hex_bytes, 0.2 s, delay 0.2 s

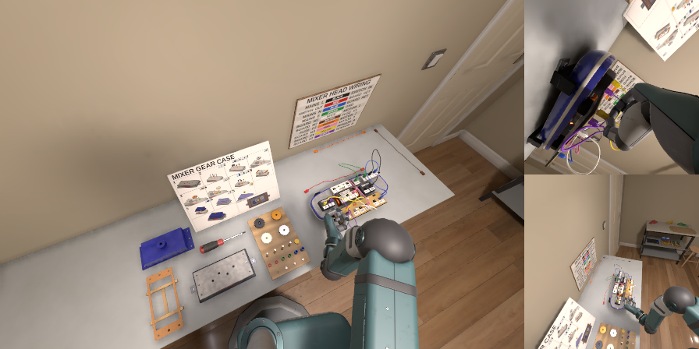R 337 806 321, 80 10 59, -59 -7 80, 0, tips 17 42 108, 19 52 108, 6 45 63. Base. Head 82 58. Camera 931, 0 85 53, 100 0 0

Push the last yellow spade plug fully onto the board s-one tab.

800800800800800800FF1800800800800800800800800800800800800800800
